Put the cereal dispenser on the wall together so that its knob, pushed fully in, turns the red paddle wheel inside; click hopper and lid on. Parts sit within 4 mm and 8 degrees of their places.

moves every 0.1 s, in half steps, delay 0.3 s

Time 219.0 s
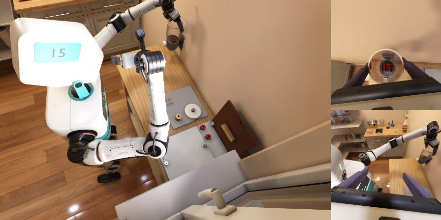C563 R482655385465568564593517533128e513669298 L545716515540587527558499419112e455693480

L500510500
L500500500
L500492500
hold
hold
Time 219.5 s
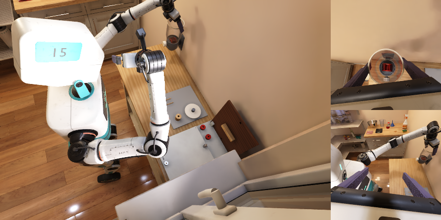C563 R482655386465568564593517533128e513669298 L545716515539588527559499419111e455692480

hold
L500494500502496501517
L500496500
hold
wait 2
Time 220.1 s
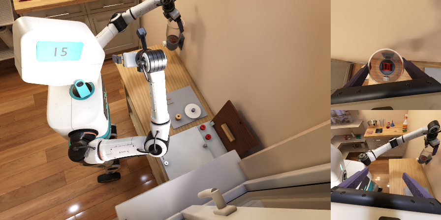C563 R482655386464568564593517533128e513669298 L545716515538589526559498419111e456692479

hold
hold
hold
hold
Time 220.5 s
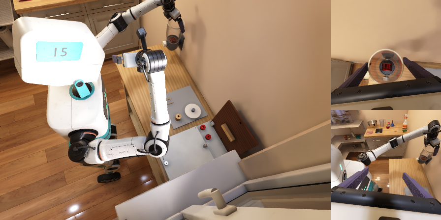C563 R482655386464568564593517533128e513669298 L545715514538589527560499420128e456691479

hold
hold
L502502501
L502504501
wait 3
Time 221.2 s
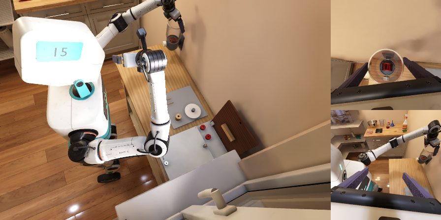C563 R482655386464568564593517533128e513669298 L545716515537589527560499420128e456691479

L489476492
L480450483
L474432479
L471430472
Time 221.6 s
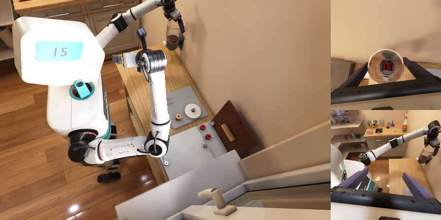C563 R482655386464568564593517533128e513669298 L545716515537589527560499420128e456691479

L482442443500508500500
L498462410500516500500
L514488387500522500500
L524508377500524500460
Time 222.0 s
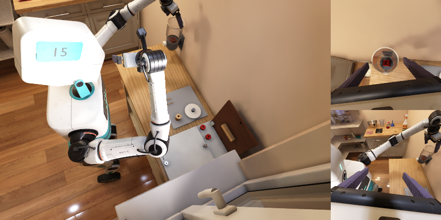C563 R482655386464568564593517533128e513669298 L539701508538589527560499420128e455687479

L527522377500522500460e516514492
L527532377498522499460e516510492
L527542379498522499460e520516490
L528548382498520499460e526520484
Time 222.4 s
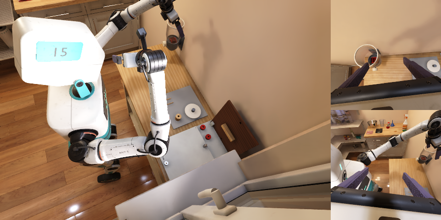C563 R482655386464568564593517533128e513669298 L543699484542588522546500411128e456687478

L528554385498518499474
L529558388498518499500
L528562392498516499500
L529568395498516499500
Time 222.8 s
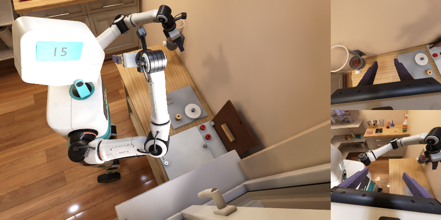C563 R482655386464568564593517533128e513669298 L549710454546588514530500405056e463692475

L531572399500516500500
L531574402501516498500
L530578403500518497500
L529582408498518499500
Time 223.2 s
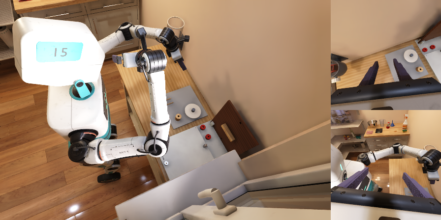C563 R482655386464568564593517533128e513669298 L555723433548587509520499402056e469697470

L531584412498516499500
L535586414500516497500
L535590420500516497500
L537592428501516498500
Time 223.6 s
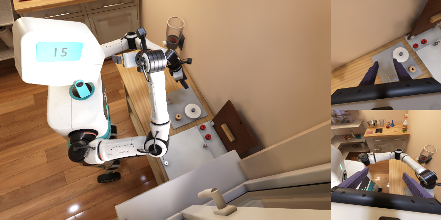C563 R482655386464568564593517533128e513669298 L562741412549587503507499400056e476705461

L538586444501512498500
L535576458500508497500
L528558478
L520538492498502499500
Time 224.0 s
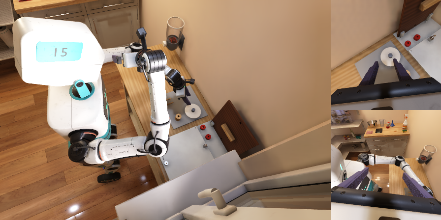C563 R482655386465568564593517533128e513669298 L570761395550587498495500400056e482714450

L511520498
hold
hold
hold
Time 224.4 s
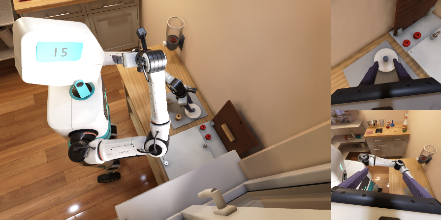C563 R482655386464568564593517533128e513669298 L575773391550586496493499400056e484719442

hold
hold
hold
L502498501
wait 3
L516518499502500501500
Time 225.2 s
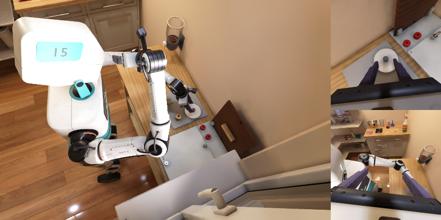C563 R482655386464568564593517533128e513669298 L575772391550586496493499400056e484719442

L530538499
L530544497
L524538497501502498500
L513522499
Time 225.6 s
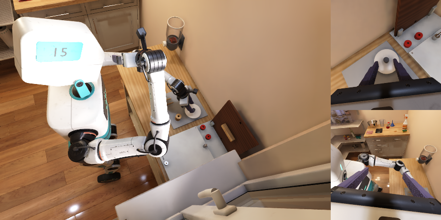C563 R482655386464568564593517533128e513669298 L578775391550587496493500400056e485719441

hold
hold
L500500500500500500460
L500500500500500500460
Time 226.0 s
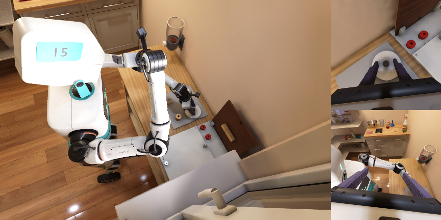C563 R482655386464568564593517533128e513669298 L582782390550587496492500400056e486721435

L500500500500500500460
hold
L500500503500500500464
hold
L500500500
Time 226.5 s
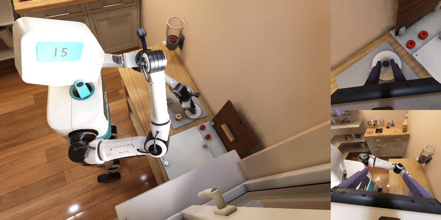C563 R482655386464568564593517533128e513669298 L582782390550586496492500400025e486721436

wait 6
L501500498
hold
hold
hold
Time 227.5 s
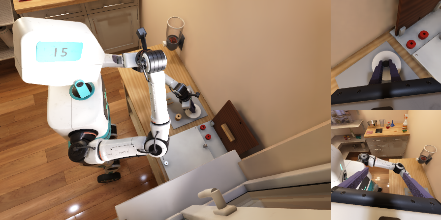C563 R482655386464568564593517533128e513669298 L582782390550586496492500400022e486721435

L499472502500498500500
L495442507
L485412524500494500500
L474396540500490500500
L464394558499486502500
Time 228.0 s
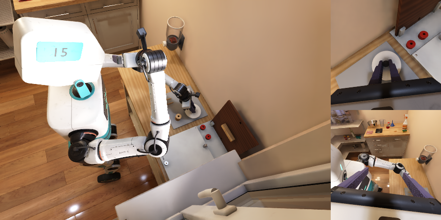C563 R482655386464568564593517533128e513669298 L582779390550586496492500400022e486721436

L457400570499482502500
L451406578502482501500
L449410582502482501500
L447414585500482503500
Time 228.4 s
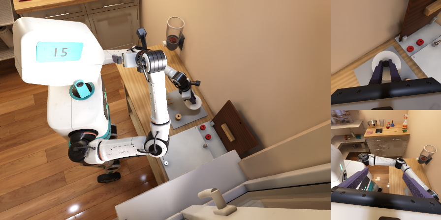C563 R482655386464568564593517533128e513669298 L577758399551586500499500400022e485712446

L444418588500482503500
L443422590499484502500
L442424591500484500500
L442426594502482501500
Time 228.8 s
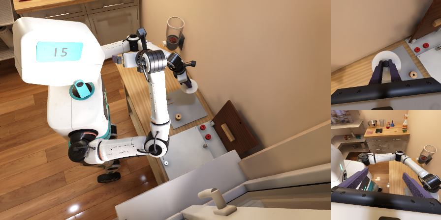C563 R482655386464568564593517533128e513669298 L564736419550586507514500401022e476702462

L443430597500482503500
L443432600499484502500
L442434601500484500500e445464539
L444440602502482501500e443458535
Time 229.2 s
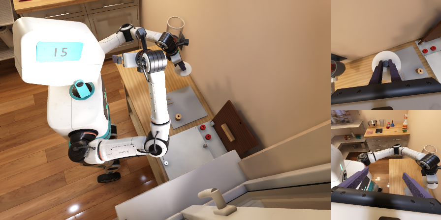C563 R482655386464568564593517533128e513669298 L553721436549586513525500403022e468697470

L447442605502482501500e443468531
L451446610500480500500e448468524
L456452613500478500500e452470519
L462460618502478501500e461480514
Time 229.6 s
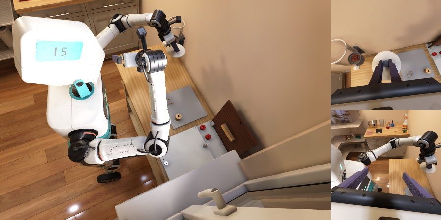C563 R482655386464568564593517533128e514669298 L539705461546586520539500408022e453688480

L474468619502480501500
L494484609500482500500
L511502594503486500500
L524512566
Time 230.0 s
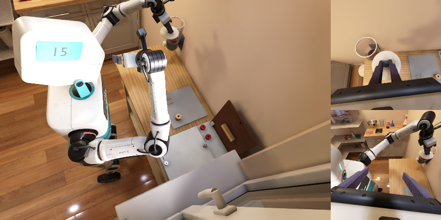C563 R482655386464568564593517533128e513669298 L531696483543587526551500414022e445684483

L526514536503496500500
L517508514501498498500
hold
hold
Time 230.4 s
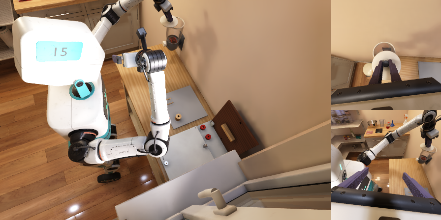C563 R482655386464568564593517533128e513669298 L532695504540587530559501419022e446683483

hold
hold
L520502514
L537506527
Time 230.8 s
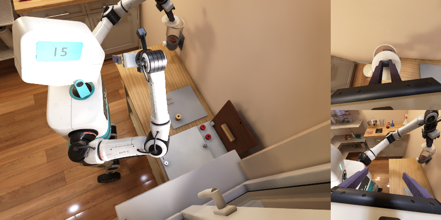C563 R482655386464568564593517533128e513669298 L534696506540586531560501420022e447683483

L546512533
L541518532
L525522520
L510526507
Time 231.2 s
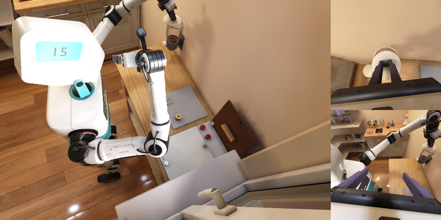C563 R482655386464568564593517533128e513669298 L539697509540587530560500420022e452682480

L503524502
L500520500
L501512498
L501504498
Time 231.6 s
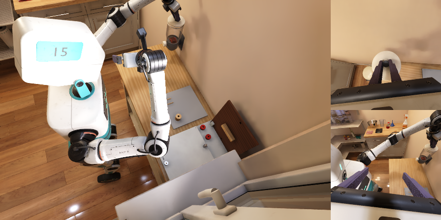C563 R482655386464568564593517533128e513669298 L544703513540586531560501420022e454684479

hold
hold
L502514501
L503526502
L504536505
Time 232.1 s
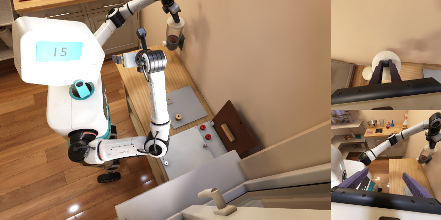C563 R482655386464568564593517533128e513669298 L543704513540586531560501420022e453684480

L504546508
L506556509
L505564511
L506566512
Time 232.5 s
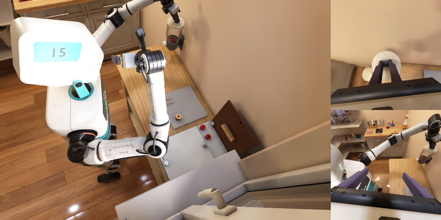C563 R481655385465568564593517533128e513669298 L543704514542585532560500420022e452686481

hold
hold
L504538505
L503514500
L502502497
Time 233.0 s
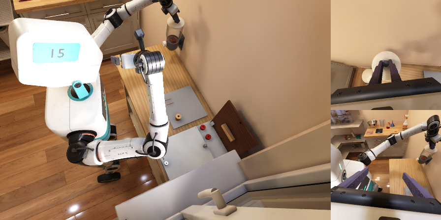C563 R481655385465568564593517533128e514669298 L543704514544584533560500420022e451686481

L502494497
hold
hold
L502492497
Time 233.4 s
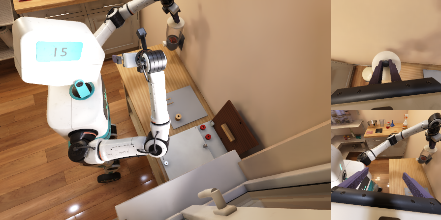C563 R482655386464568564593517533128e513669298 L543705514541586531560500420022e453685480

hold
L502494497500502500528
hold
L501498498
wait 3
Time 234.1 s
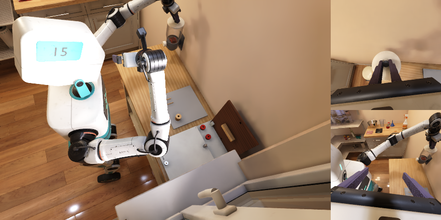C563 R482655386464568564593517533128e513669298 L543705514540587530560500420022e453684480

L500502500
hold
hold
L495480497
L487460491500500500540
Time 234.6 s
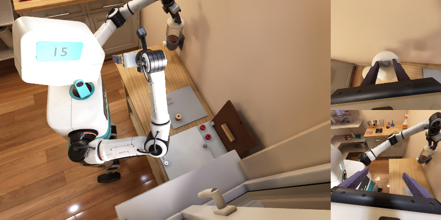C563 R482655386464568564593517533128e513669298 L544704513540587530559500420050e453684480

L470458476501500498540
L452466463503500495540
L435482453503498495540
L425498446503498495540
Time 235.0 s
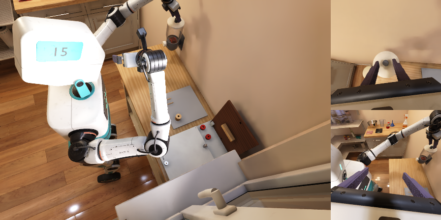C563 R482655386464568564593517533128e513669298 L542699512540586530559500420050e454682479

L430506447502500497538
L437508455501500498500
L453508466
L471506479
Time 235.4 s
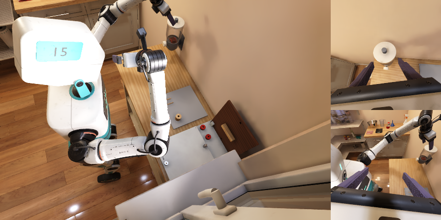C563 R482655386464568564593517533128e513669298 L526696500544583534560501420098e438687486

L485502490
L493500493
L498500496500500500500
hold
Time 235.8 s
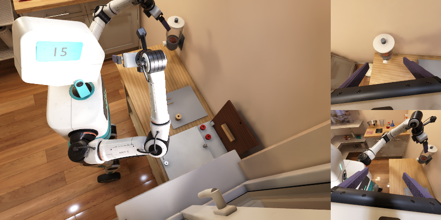C563 R482655386464568564593517533128e513669298 L519696495545583534560501420128e433688488

hold
hold
hold
hold
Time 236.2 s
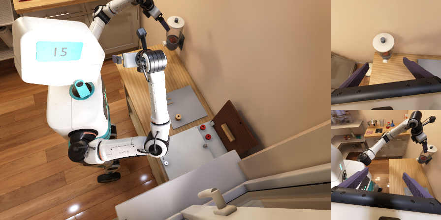C563 R482655386464568564593517533128e513669298 L518696494544583534560501420128e432688488

hold
hold
hold
hold
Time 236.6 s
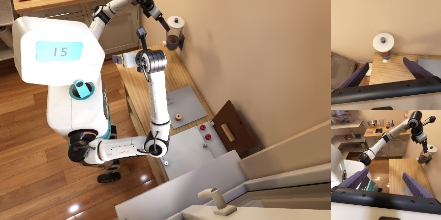C563 R482655386464568564593517533128e513669298 L518696494544583534560501420128e432688488

hold
hold
hold
hold
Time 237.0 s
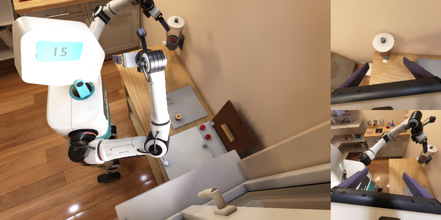C563 R482655386464568564593517533128e513669298 L518697494544583534560501420128e432688488

done
